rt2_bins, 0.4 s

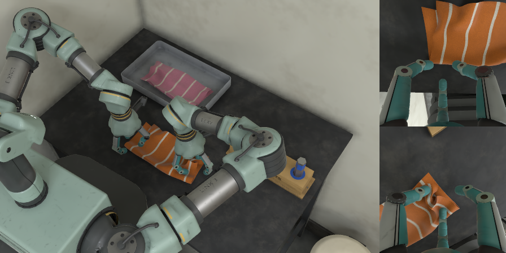R 428 -127 19, -2 -19 -98, -91 -40 9, 57, tips 0 -37 146, 31 18 147, -31 18 146. L 377 83 53, 0 0 -100, 45 -89 0, 44, tips 0 30 147, 26 -15 147, -26 -15 146. Base. Camera -114 -519 1153, 47 35 -81, 54 -84 -5

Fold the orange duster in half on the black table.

0 128 126 128 128 128 128 111 128 121 128 132 130 128 121 132 129 128 128 128 128 128 128 175 128 128 128 128 128 128 128 128 128 128 128 128
